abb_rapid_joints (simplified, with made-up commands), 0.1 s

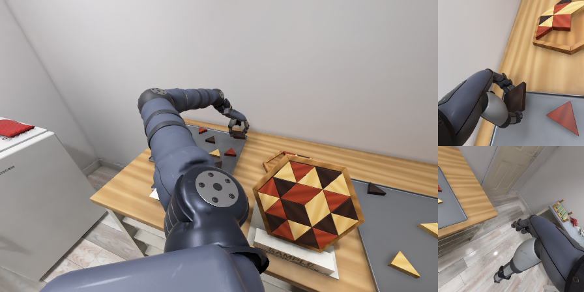R joints 97 38 -56 89 -114 103 -139, 597 -216 341, 0 0 -100, 100 0 0, 96, tips 15 -12 123, 21 106 124, 4 106 125, -13 107 122, -28 104 102. L joints 69 112 -89 70 135 -48 -54, 284 758 73, 2 0 -100, -99 -10 -2, 47, tips 15 -16 124, 24 -78 125, 7 -78 125, -10 -41 59, -21 -39 53. Torso joints 639. Base. Head 80 37. Camera 65 86 525, 14 78 -61, 98 -18 0
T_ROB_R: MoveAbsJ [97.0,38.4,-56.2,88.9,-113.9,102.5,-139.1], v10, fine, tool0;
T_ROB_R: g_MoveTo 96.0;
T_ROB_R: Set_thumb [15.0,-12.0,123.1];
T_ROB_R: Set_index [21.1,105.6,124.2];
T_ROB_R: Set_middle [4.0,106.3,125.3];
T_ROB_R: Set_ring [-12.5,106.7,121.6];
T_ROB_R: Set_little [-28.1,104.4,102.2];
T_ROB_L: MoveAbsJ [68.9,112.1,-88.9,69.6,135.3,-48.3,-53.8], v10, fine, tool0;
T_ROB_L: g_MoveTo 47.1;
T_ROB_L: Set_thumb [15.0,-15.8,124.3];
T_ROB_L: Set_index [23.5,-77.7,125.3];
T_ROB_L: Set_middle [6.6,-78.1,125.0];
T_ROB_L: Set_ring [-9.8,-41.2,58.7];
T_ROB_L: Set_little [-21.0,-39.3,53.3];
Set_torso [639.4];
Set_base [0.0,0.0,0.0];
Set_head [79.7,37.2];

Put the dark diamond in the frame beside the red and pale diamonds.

T_ROB_L: MoveAbsJ [66.7,114.8,-86.1,82.3,131.7,-41.7,-46.6], v600, fine, tool0;
T_ROB_L: g_MoveTo 32.6;
T_ROB_L: Set_thumb [16.0,-23.8,123.3];
T_ROB_L: Set_index [23.5,-72.7,125.2];
T_ROB_L: Set_middle [6.6,-74.0,124.0];
T_ROB_L: Set_ring [-9.7,-41.7,56.6];
T_ROB_L: Set_little [-21.0,-40.3,52.3];
